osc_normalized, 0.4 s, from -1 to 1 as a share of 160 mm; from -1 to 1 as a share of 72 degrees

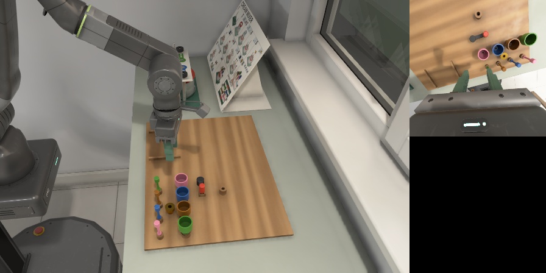R 539 -98 147, 1 1 -100, -23 -97 -1, 42. Base. Camera 541 -761 773, 10 74 -66, 99 -12 0

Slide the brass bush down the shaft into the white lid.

[-0.078, -0.486, -0.222, 0.003, 0.003, 0.152, 0.24, 0.000, 0.000, 0.000]
